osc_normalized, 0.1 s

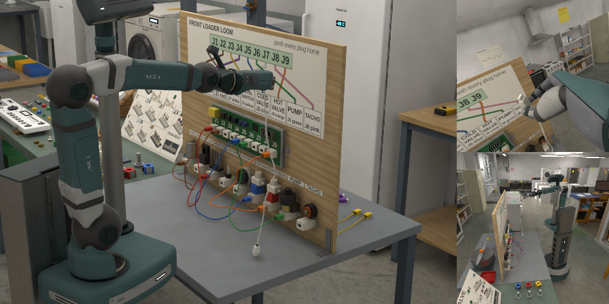R 160 533 548, -37 83 -41, 89 44 10, 5, tips 16 32 124, 16 60 125, 7 44 64. Base. Camera 1186 -979 995, -57 75 -33, 80 60 -1

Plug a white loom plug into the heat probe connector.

[0.059, 0.000, 0.099, 0.068, 0.094, -0.055, 1.00, 0.000, 0.000, 0.000, 0.000, 0.000, 0.000, 0.000, 0.000, 0.000, 0.000, 0.000, 0.000]
